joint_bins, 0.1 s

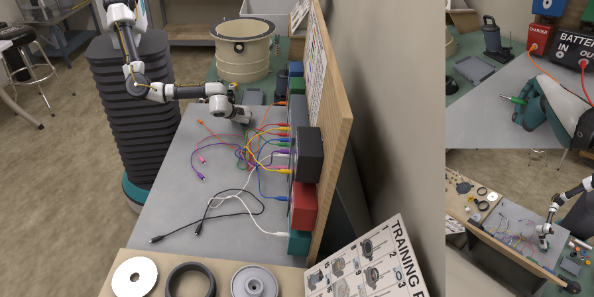R joints 4 38 84 75 -56 -8, 455 -353 787, -3 53 -84, 100 6 0, 4, tips 18 32 107, 18 58 108, 7 43 74, -10 40 66, -21 39 60. Torso joints 379. Base. Camera 306 -1494 1583, 4 77 -64, 99 -10 -5

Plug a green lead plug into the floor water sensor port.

128 128 128 128 128 128 1 128 130 126 129 127 127 128 128 128 128 128 127 128 128 128 128 128 128 128
